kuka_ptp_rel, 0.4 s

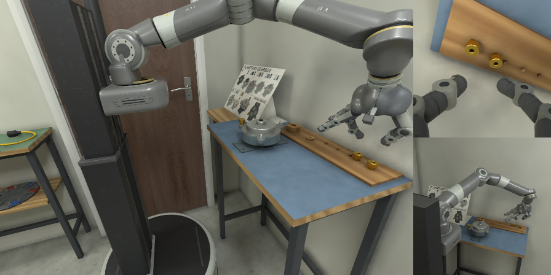R joints 7 70 -54 69 -75 -84 14, 727 -331 109, 35 21 -91, -49 87 1, 38, tips 0 -32 176, 30 125 157, 0 30 178, -30 117 163. Torso joints 863. Camera 176 -758 372, 15 90 -41, 98 -19 -7

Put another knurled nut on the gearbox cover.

PTP_REL {A1 3.32, A2 5.63, A3 2.03, A4 -5.89, A5 1.13, A6 2.08, A7 -1.27}
GRIP(38.6)
